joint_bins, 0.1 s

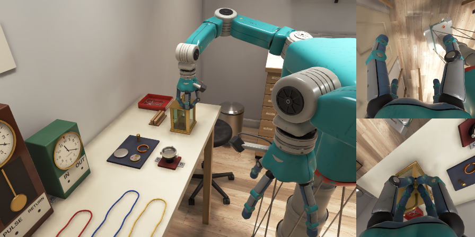R joints 93 61 -90 105 -80 76 -111, 454 -227 135, 1 0 -100, 99 -14 1, 11, tips 0 -12 122, 12 0 122, 0 12 122, -12 0 122. L joints 82 98 -61 135 -67 91 -9, 299 340 234, 0 0 -100, 40 -91 0, 126, tips 0 73 123, 73 0 123, 0 -73 123, -73 0 123. Torso joints 505. Base. Camera 473 663 604, 2 -86 -51, -100 -1 -3

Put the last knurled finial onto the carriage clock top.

128 128 128 128 128 128 138 0 128 128 128 128 128 128 128 128 128 128 128 128 128 128 128 128 128 128 128 255 128 128 128 128 128 128 128 128 128 128 128 128 128 128 128 128
